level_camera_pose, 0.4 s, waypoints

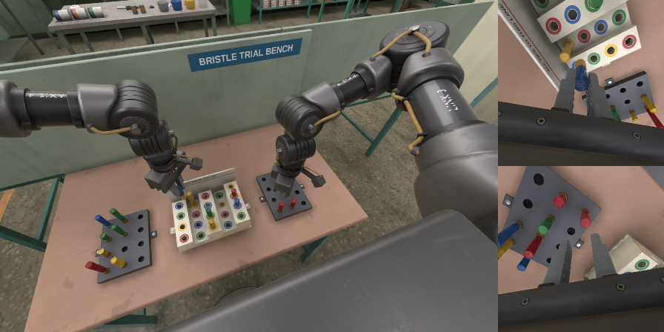R 109 549 328, -1 100 0, -37 0 -93, 27. L -210 504 310, 0 100 0, -35 0 -94, 15. Base. Camera 689, 0 79 62, 100 0 0
R527637332499600500463500407027 L448626327500600500465500406015 B500500500

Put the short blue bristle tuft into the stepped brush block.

R539647333500600500463500407027 L464637329500600500465500406000
